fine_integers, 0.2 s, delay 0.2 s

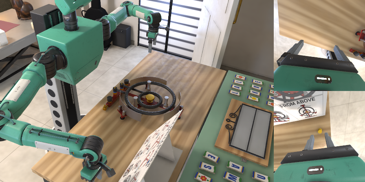R 570 -536 76, 0 -1 -100, 1 -100 1, 38. L 343 457 173, 0 0 -100, 18 -98 0, 110. Base. Camera 968 -973 1006, -36 70 -62, 88 48 3
57042,-53596,7579,31306,107,-34,3807,34337,45655,17288,31270,2911,-11,11000,0,0,0

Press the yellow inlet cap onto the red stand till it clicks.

56840,-53645,2563,31369,112,-143,3807,34345,45645,17298,31261,2911,-12,11000,-11,12,0
